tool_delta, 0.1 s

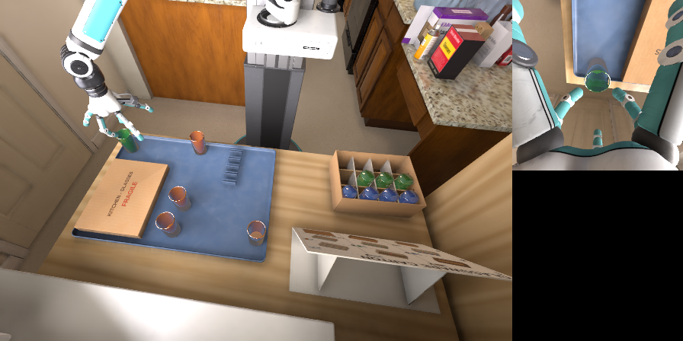R -479 618 607, 1 100 0, -80 1 -60, 158, tips 0 -118 127, 111 -36 129, 20 28 147, -69 95 129, -33 -11 146. Base. Camera 1552, 1 83 56, 100 -2 0

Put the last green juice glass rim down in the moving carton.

R497503500499499501500t500500500i500500500m501500501r500500499l499500501 B500500500
